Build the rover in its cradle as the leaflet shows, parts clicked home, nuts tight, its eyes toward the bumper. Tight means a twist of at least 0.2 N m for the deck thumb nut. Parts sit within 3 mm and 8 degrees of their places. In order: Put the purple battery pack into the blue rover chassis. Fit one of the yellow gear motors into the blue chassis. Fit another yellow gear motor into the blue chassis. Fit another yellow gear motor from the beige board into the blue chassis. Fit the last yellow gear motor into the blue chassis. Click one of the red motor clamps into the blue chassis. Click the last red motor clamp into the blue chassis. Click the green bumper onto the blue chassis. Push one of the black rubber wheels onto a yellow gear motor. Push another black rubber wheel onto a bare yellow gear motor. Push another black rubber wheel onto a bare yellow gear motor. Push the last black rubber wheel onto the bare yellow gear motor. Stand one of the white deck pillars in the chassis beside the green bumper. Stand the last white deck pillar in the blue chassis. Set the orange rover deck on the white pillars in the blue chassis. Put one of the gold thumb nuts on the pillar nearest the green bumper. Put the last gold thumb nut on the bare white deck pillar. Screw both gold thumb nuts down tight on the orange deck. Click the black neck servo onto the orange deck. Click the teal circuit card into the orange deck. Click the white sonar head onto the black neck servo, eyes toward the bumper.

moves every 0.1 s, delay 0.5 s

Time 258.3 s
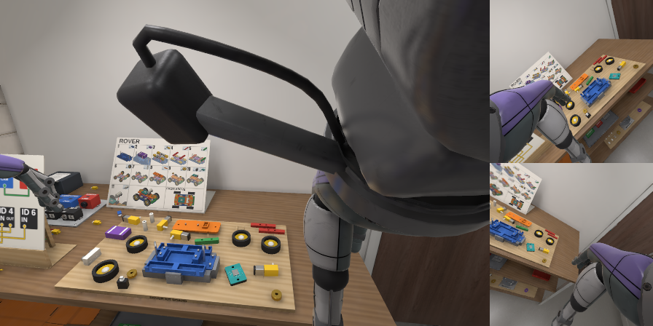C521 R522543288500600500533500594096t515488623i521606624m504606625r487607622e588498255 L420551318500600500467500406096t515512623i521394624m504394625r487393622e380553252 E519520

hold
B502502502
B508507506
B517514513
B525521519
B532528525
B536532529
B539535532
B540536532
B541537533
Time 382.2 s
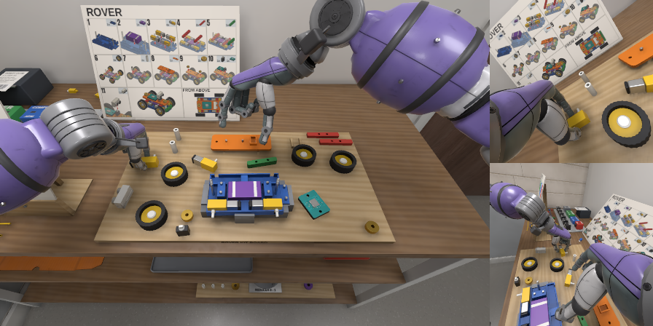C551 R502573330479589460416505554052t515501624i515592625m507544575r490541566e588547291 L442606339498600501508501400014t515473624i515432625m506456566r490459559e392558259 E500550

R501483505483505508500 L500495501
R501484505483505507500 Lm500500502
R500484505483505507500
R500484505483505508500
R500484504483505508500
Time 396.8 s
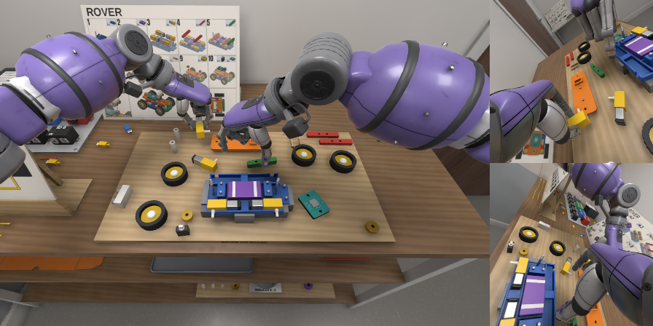C551 R503587326500600500410500544052t515501624i515592625m507544575r490541566e592548288 L475596360499600502404500471005t515468623i516440625m507455563r490456555e417548289 E500550

L480498485500480499500
L481499486500480499500e480494481
L480501486499480500500e482494482
L481502488500480500500e485495484
L480505489500480500500e487500484
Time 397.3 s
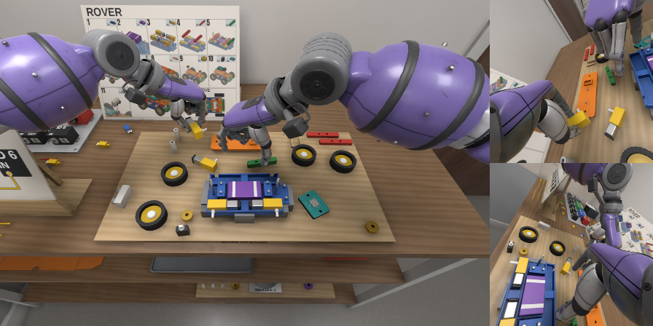C551 R503587326500600500410500544052t515501624i515592625m507544575r490541566e592548288 L470592352500600502421501439005t515468623i516440625m507455563r490456555e403545279 E500550

L480507491500480499500e489502485
L480510493500480499500
L480512494500480500500
L479513494500480500500
L480513494500480500500
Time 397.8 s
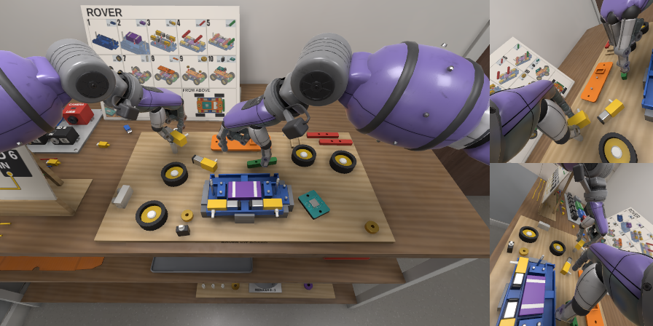C551 R503587326500600500410500544052t515501624i515592625m507544575r490541566e592548288 L460592345500600503448502415005t515468623i516440625m507455563r490456555e394543270 E500550

L479512495500480500500
L481513495500481500500
L485515496500485500500
L490516497500490500500
L495511498
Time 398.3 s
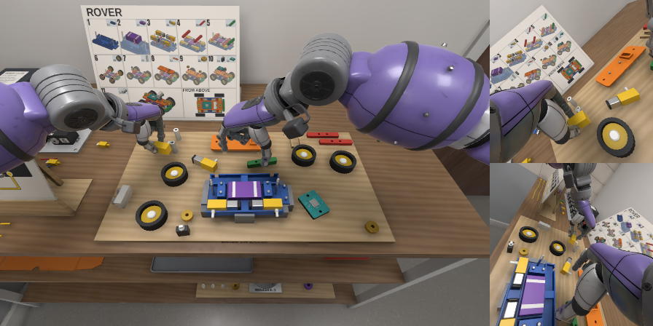C551 R503587326500600500410500544052t515501624i515592625m507544575r490541566e592548288 L449598342500600503482503402005t515468623i516440625m507455563r490456555e390546263 E500550

hold
hold
L500500500
hold
L500502500500501500500
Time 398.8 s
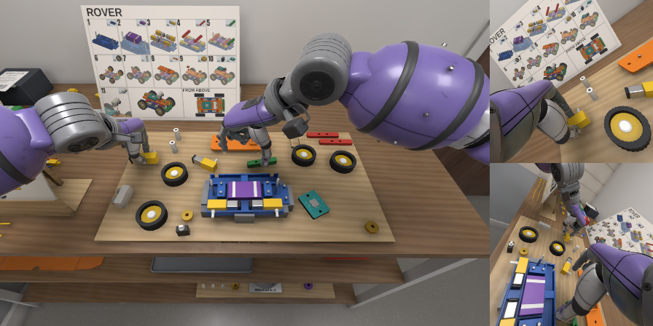C551 R503587326500600500410500544052t515501624i515592625m507544575r490541566e592548288 L442605340500600503507503400005t515468623i516440625m507455563r490456555e390548261 E500550

L500503500499503500500
L500504500499504501500
L500503500499503501500
L501502499500502500500
hold
hold
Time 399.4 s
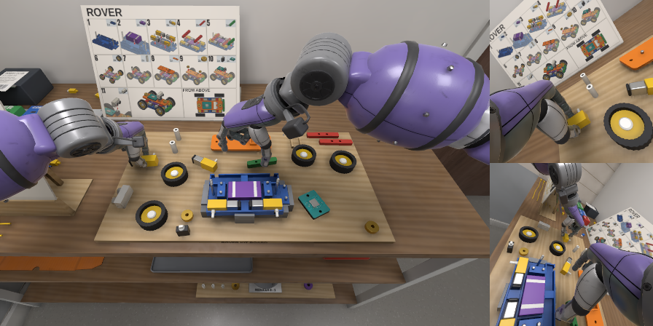C551 R503587326500600500410500544052t515501624i515592625m507544575r490541566e592548288 L442607339500600502506502400005t515468623i516440625m507455563r490456555e390549261 E500550

hold
R500494503495501502500 Lt501487496i502514495
R500488505489503505500 Lt500499500i500501500
R500484507486505507500 Lt500501500i500499500
R500483508484505507500 Lt500501500i500498500
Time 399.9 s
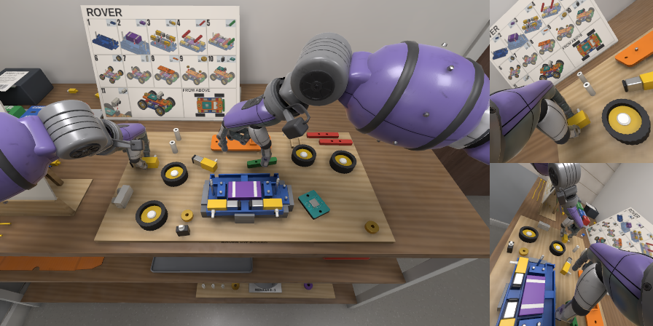C550 R503587326500600500410500544052t515501624i515592625m507544575r490541566e592548288 L442607339499600502503502400005t515468623i516440625m507455563r490456555e389549261 E500550

R500482508483505507500e494494505 L500500500t501501500i500498500
R500481507483505508500 L500499500t501502500i500498500
R500481507483505508500 L500498500t500506500i499494500m500501504r500502504
R500483506483504508500 L500496500t500505500r500503506
R501482506483505508500 L500494500t500502500i500496500m500501508r500502507
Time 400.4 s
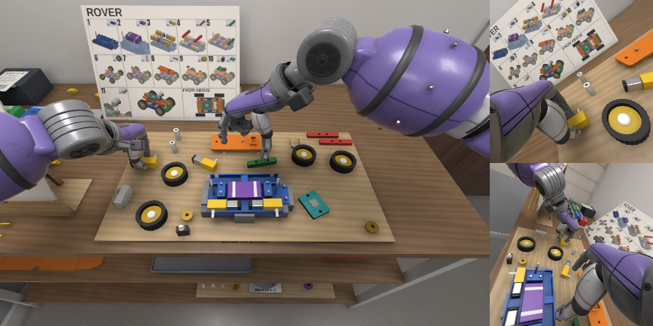C550 R502581328491598482413501549052t515501624i515592625m507544575r490541566e591547289 L442607339499600502503502400009t515470624i515438626m507455563r490456555e389549261 E500550

R501483506483505507500 L500491500499500500500i500499500r500501506
R500483506483505507500 L500489500r500501504
R500483506483505508500 L500488500499500499500t500501501i500499500m500500502r500501503
R501483505483505508500 L500490500m499500502e499493501
R501483505483505507500 L500492500499501499500r500500501
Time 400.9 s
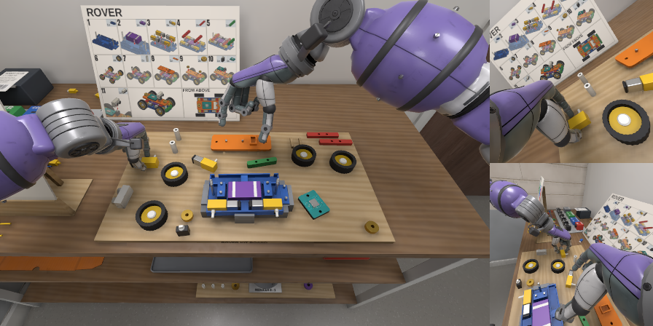C551 R502571331475586454417506555052t515501624i515592625m507544575r490541566e587546291 L442606339499600502503502400016t515475624i515432626m507457567r490459561e389549261 E500550

R500483505484505507500 Lm500500502
R500484504484505508500 L500498500
R501484504483505508500
R501484505483505507500e496499502
R500484505483505507500e497499502
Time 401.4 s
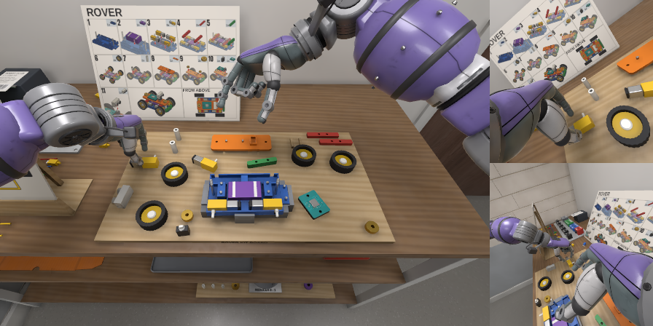C551 R502562332462566436420512559052t515501624i515592625m507544575r490541566e584547293 L442601339500600500503500400017t515476625i515431626m506457572r490460566e389546261 E500550

R499484504483505508500
R500484503483504508500
R500483503483504508500
R500484503483505507500
R500486504483506507500
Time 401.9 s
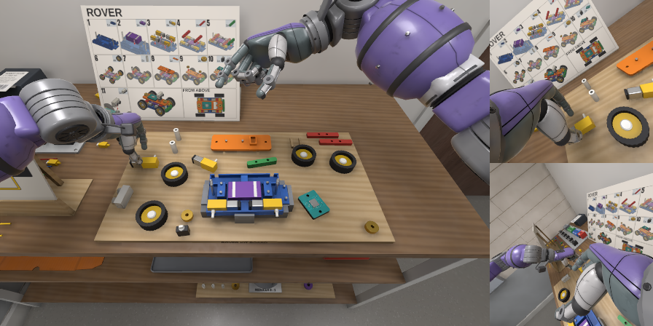C551 R501552335448539424424520562052t515501624i515592625m507544575r490541566e581547294 L442600339500600500502500400017t515476625i515430626m507457574r490460566e389546261 E500550

R500488505483505508500
R499492506484505508500
R498498507486504506500
R498504507489503505500e494513498
R499504505494502503500e494510499
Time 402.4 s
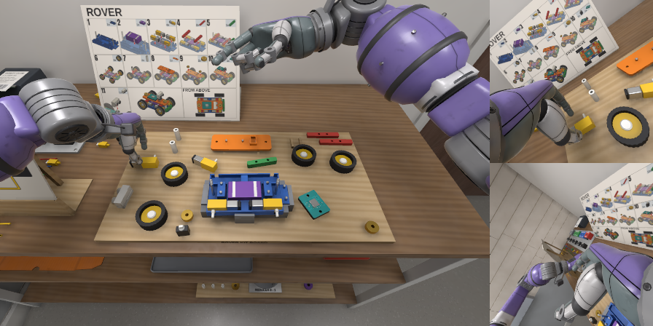C551 R501542336438507422426529561052t515501624i515592625m507544575r490541566e580549294 L442600339500600500502500400017t515476625i515430626m507457574r490460566e389545261 E500550

hold
hold
hold
L500508500500499500500
L500515500t500495500i500504500
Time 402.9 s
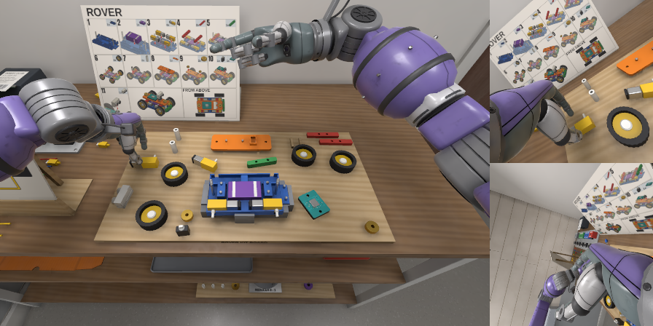C551 R500540340434480428427535558052t515501624i515592625m507544575r490541566e579556292 L442600339500600500503500400017t515476625i515430626m507457574r490460566e389545261 E500550

L501518500t500493500i500506500
L500514500i500506500
L500510500t499494500i500506500
Lt499494500i500506500
Lt500499500i501506500
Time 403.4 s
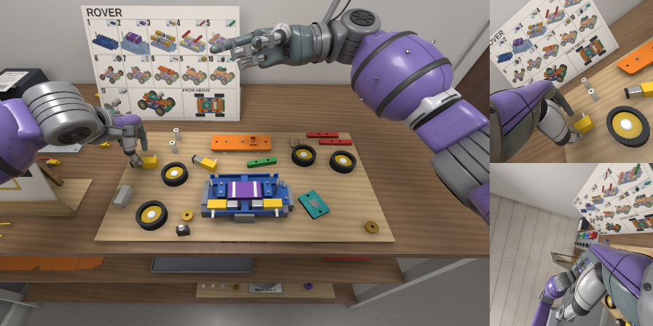C550 R500540340433480428427535558052t515501624i515592625m507544575r490541566e579556292 L442603339500600500503500400016t515475625i515431626m507457574r490460566e389547261 E500550

Lt501489496i502511496m500500499r500500499
Lt503479492i504520492m500500497r500500497
Lt504469487i505527487
R497501500 L500498500t503471488m500500497r500500497
R485502502 L501489499500503502500t503471488m500500497r500500497
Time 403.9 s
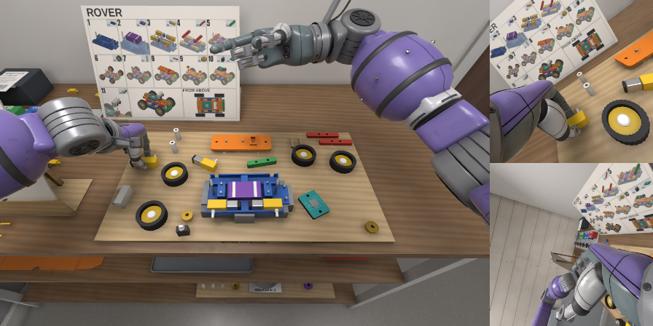C550 R500540340433481428427535558052t515501624i515592625m507544575r490541566e579556292 L442607339500600500503500400006t515469626i515438626m507457574r490460566e390549261 E500550

R473504504 L503481499500506504500i505527488m500500497
R470505501 L506479499500511506500t504471488m500500497r500500497
R474506497 L508483498500516507500
R486504497 L509485497500518508500m500500497r500499497
L508486497499518508500
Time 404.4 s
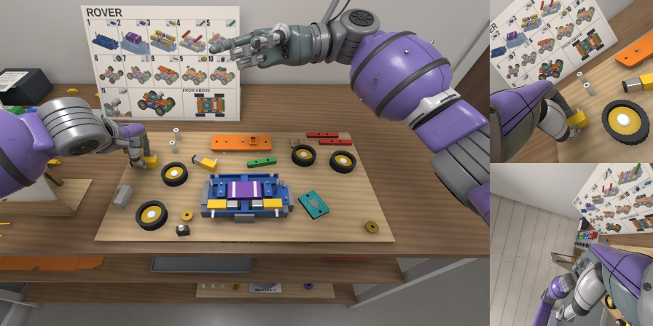C550 R498540340433481428427535558052t515501624i515592625m507544575r490541566e577556293 L442606339499600500502500400004t515467624i515439625m507457570r490460562e389548261 E500550

R500501500 L509485497499518508500e501490505
L509485497500518508500m500499498r500499499e501489505
L509486497500518508500
L508486497501517508500
L507485497502517509500m500499498r500499499
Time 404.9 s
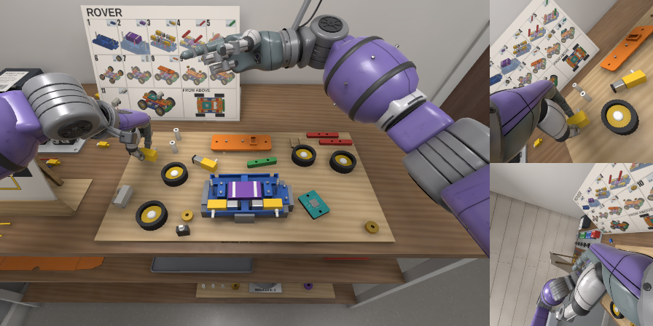C550 R487542340433480428427535558052t515501624i515592625m507544575r490541566e571557294 L445597338487599502475498403004t515467624i516439625m507457566r490459558e390544263 E500550

L507485496503517509500
L507486496504517508500
L506485496505517508500
L506485496506517508500
L505485497506517508500
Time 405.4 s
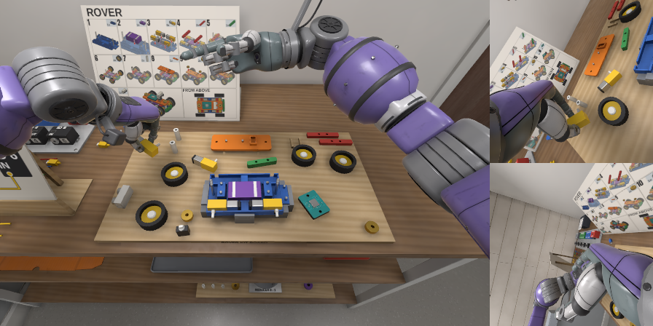C551 R487543340433480428427535558052t515501624i515592625m507544575r490541566e571558294 L449589337473596510447494416005t515467624i516439625m507455563r490458557e390540265 E500550

L505486497506516508500
L505486497506516508500
L505485496506517508500
L505485496506517508500
L505486496506517508500
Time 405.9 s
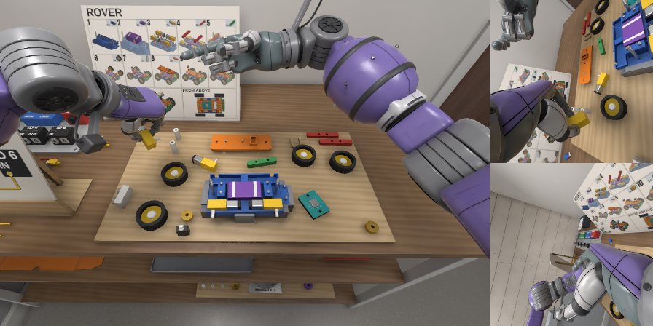C551 R487543340433480428427535558052t515501624i515592625m507544575r490541566e571558294 L452581335465589528424491435005t515467624i516439625m507455562r490457556e389537264 E500550

L505486497506516508500e498491497
L505485497507517508500
L504485497507517508500
L504486496506517508500
L504487497505515508500
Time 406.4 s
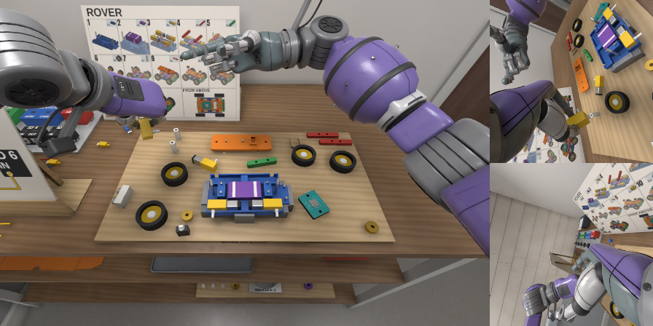C550 R487543340433480428427535558052t515501624i515592625m507544575r490541566e571558294 L454574334464580547411485456005t515467624i516439625m507455562r490457556e388535263 E500550

L502492498503510505500t505471488
L501497499
hold
hold
L502494499503507504500
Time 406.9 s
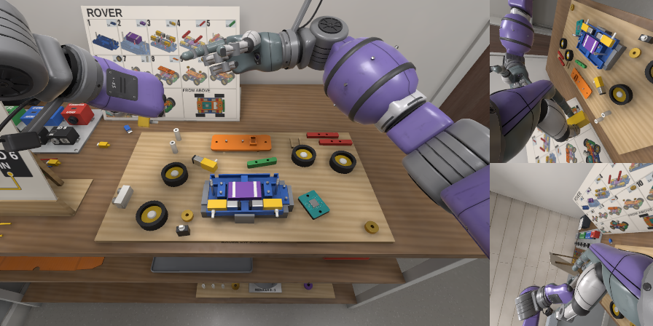C550 R487543340433480428427535558052t515501624i515592625m507544575r490541566e571558294 L457565333470568567405474485005t515467624i516439625m507455562r490457556e387531260 E500550

L503488498506513507500
L503486497507516508500
L503486497506517508500
R500500500499500500500 L503485497506517508500
L504485497506517508500
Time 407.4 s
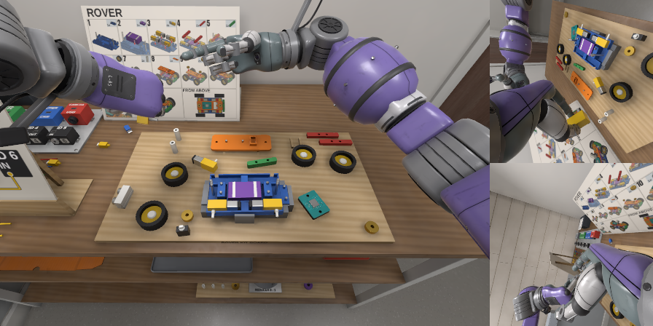C551 R487543340433480428427535558052t515501624i515592625m507544575r490541566e571558294 L457564333472566569405472488005t516467624i516439625m507455562r490457556e386531260 E500550

L504486497506517508500
L504486498506517508500
L503486498506516508500
L503486498506516508500
L503486498506517508500
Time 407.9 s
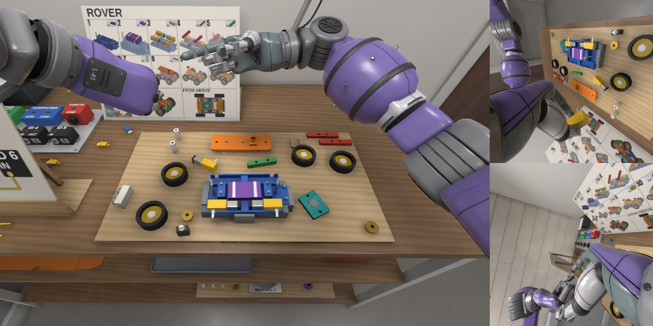C551 R487543340433480428427535558052t515501624i515592625m507544575r490541566e571558294 L460555332488553584411457514005t516467624i516439625m507455562r490457556e385529257 E500550

L503485498507517509500
L503485499507516509500e500493501
L503486499506516508500e500493501
L503485499506517508500
L503485498506517508500
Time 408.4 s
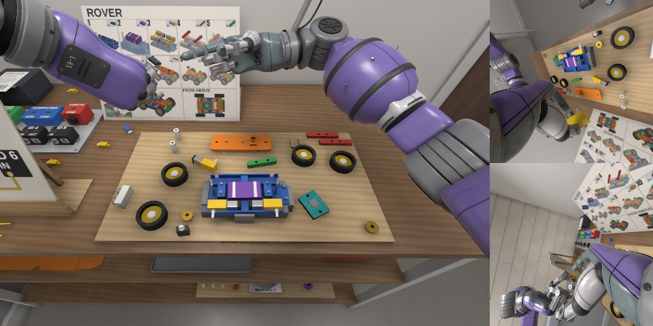C551 R487543340433480428427535558052t515501624i515592625m507544575r490541566e571558294 L463548331508543590426442534005t516467624i516439625m507455562r490457556e385527257 E500550

L504486498507517508500
L505489499507517508500
L505493498508517507500
L506497498508516507500
L508502497509516506500
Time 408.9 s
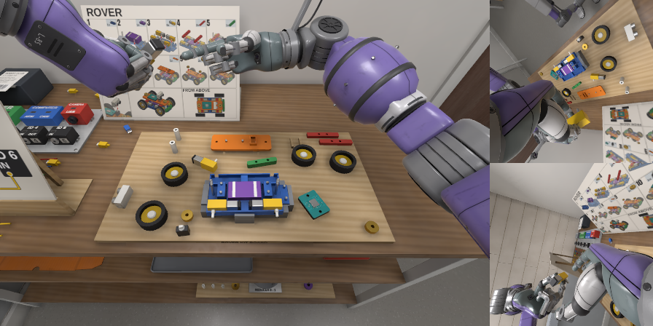C551 R487542340433480428427535558052t515501624i515592625m507544575r490541566e571558294 L465539330529535589448427545005t516467624i516439625m507455562r490457556e385524257 E500550

L510506497510516505500
L510509497510516504500
L510509498509515503500
L513508505507510502500e503501506
L515506511504505501500
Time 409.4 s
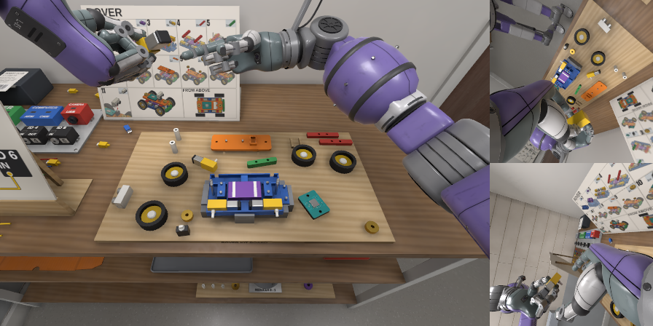C550 R487542340433480428427535558052t515501624i515592625m507544575r490541566e571558294 L468536329548529583470417547005t516467624i516439625m507455562r490457556e386524259 E500550

L511503510
hold
hold
L499500499
hold
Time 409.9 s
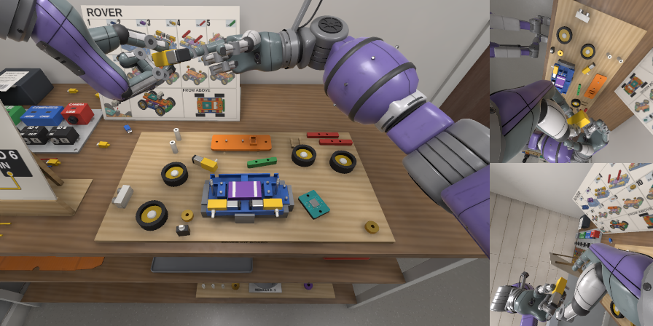C550 R487542340433480428427535558052t515501624i515592625m507544575r490541566e571558294 L476540330566520572486408538005t516467624i516439625m507455562r490457556e387526261 E500550

hold
R505496501505498498500
R510491501511497495500 L500500500
R513490501515496493500
R513494501516496492500 L501499501499500500500
R511499501516496492500 L502496505496496499500
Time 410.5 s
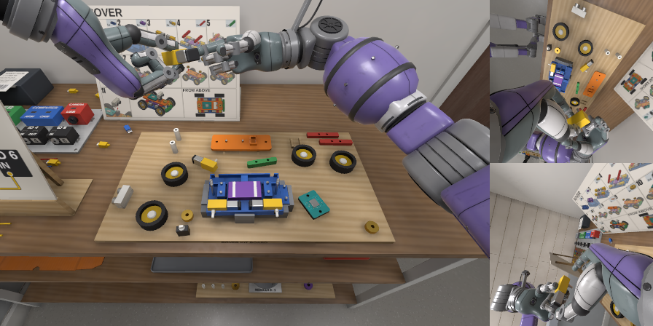C551 R487543340433480428427535558052t515501624i515592625m507544575r490541566e571558294 L477540331566520572486408538005t516467624i516439625m507455562r490457556e388526262 E500550

R510505501516496492500 L504492511492491498500
R509510501517495491500 L505494513489488497500
R508513501517495491500e502488502 L505499513487486497500
R506514500517496492500e505490501 L503507510487485496500
R506515499516496492500 L502513508487486496500
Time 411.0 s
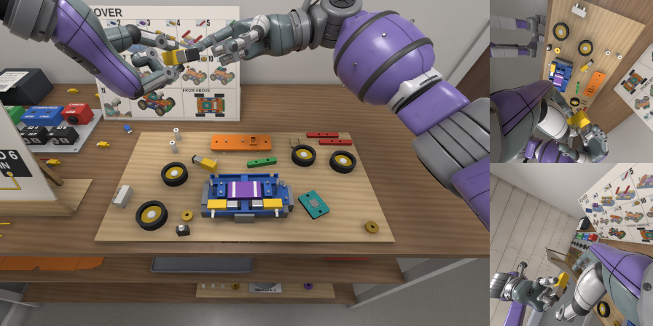C550 R493540340437503423427530561052t515501624i515592625m507544575r490541566e572549297 L477540331566520572486409539005t516467624i516439625m507455562r490457556e389526264 E500550

R507515499516496492500 L501518506487486496500
R507515500517495492500 L500520507487486497500
R507515500517496492500 L500520506487486497500
R506515499516496492500 L500521506487486497500
R507515499516496492500 L500520506488486496500
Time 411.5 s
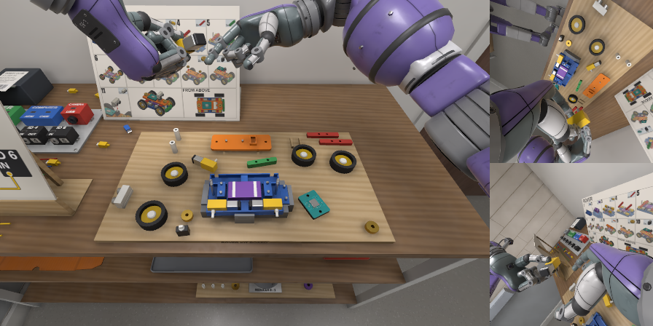C551 R497547340446535424426522563052t515501624i515592625m507544575r490541566e574544297 L478541337550533580470420552005t516467624i516439625m507455562r490457556e394524271 E500550

R506514499516495492500 L500520507488486496500e505502506
R506515499517496492500e512497496 L500521507487486496500e506501507
R506515498517496492500 L500520506487486497500
R507515498517496492500 L500520507487486497500
R507517498516495491500 L500522507487486497500
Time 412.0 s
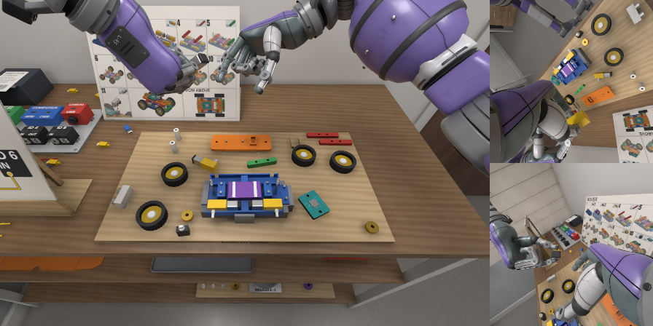C550 R501557341458563435423514563052t515501624i515592625m507544575r490541566e578543296 L478552341532550581451436559005t516467624i516439625m507455562r490457556e397526275 E500550

R507516498516496491500 L500521507487486496500
R507515498516496492500 L499520507487485496500
R508516498516496492500 L500520507487486496500
R509516498517495492500 L500521508487486496500
R509515498517495492500 L500521508487486497500
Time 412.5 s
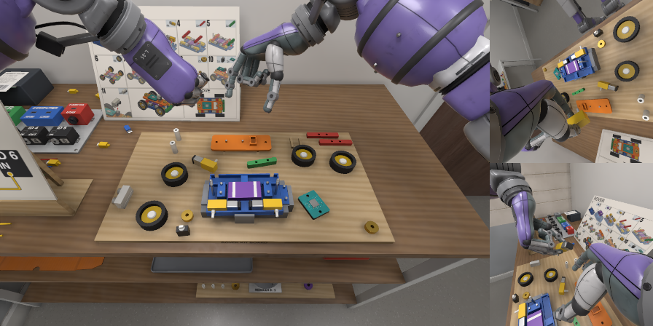C550 R506566341474585455420507560052t515501624i515592625m507544575r490541566e584543294 L477563344516567573432454557005t516467624i516439625m507455562r490457556e401528279 E500550

R509515498516496492500 L499521508487486497500
R508513498513497493500 L499521508488486496500e508506506
R506510498511497495500 L498521508488486496500e508506506
R504506499 L498520508487485497500e510508507
R501503500502499499500 L498521508487485497500e510509507
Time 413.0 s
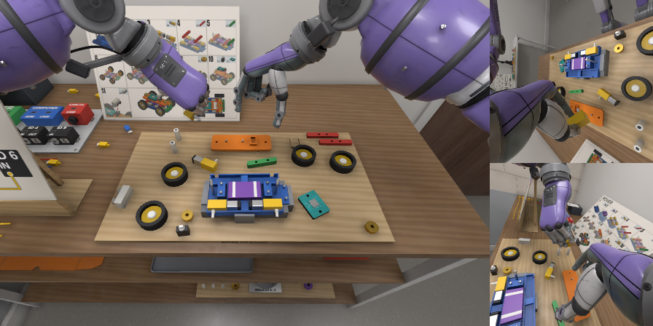C551 R510574341490598481416502555052t515501624i515592625m507544575r490541566e591544290 L477575347504582557416472546005t516467624i516439625m507455562r490457556e405532283 E500550

L497520509487486496500e511508508
Re500497501 L495521510487486496500
L494521510487486496500
L494520509488486497500
L495520509488486497500
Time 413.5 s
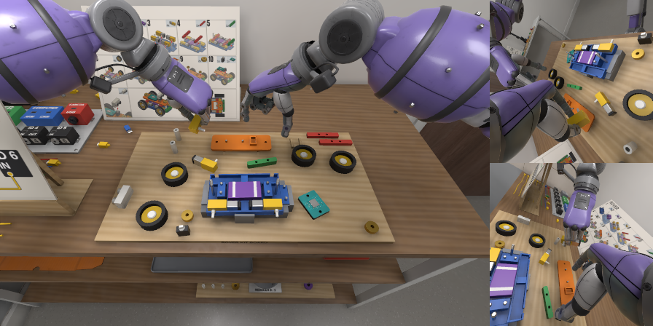C550 R514580341500600500414500551052t515501624i515592625m507544575r490541566e594545287 L476586351497593536405486528005t516467624i516439625m507455562r490457556e410536287 E500550

L495521509488487497500
L496521507491490497500
L497520505494493498500
L498513502
hold
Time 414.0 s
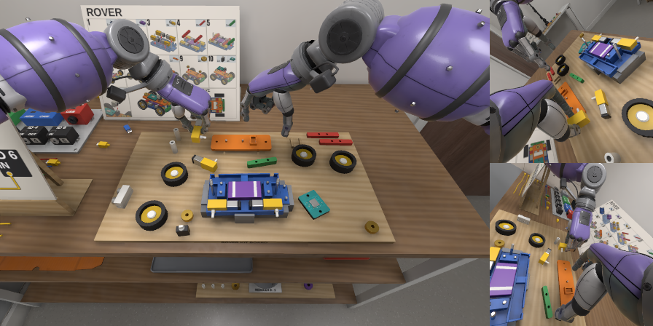C551 R514579341500600500414500550052t515501624i515592625m507544575r490541566e594544287 L473597355497599513400497505005t516467624i516439625m507455562r490457556e416541290 E500550

hold
L500500500500499500500
hold
hold
L501489498500497500500
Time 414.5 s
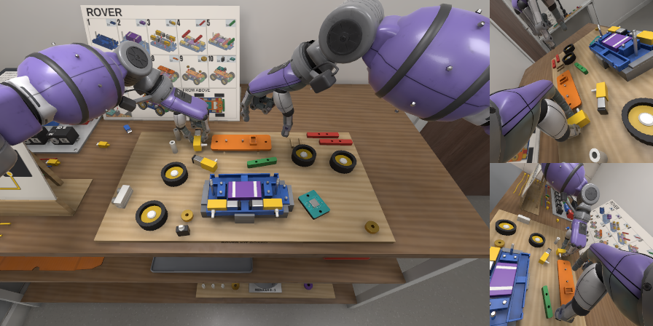C551 R514579341500600500414500550052t515501624i515592625m507544575r490541566e594544287 L472606357500600500400500492005t516467624i516439625m507455562r490457556e421546291 E500550

L502479496500493500500
L503477494500487500500e480484492
L503482492500482500500e477483489
L499487491500481500500
L495489490500480500500
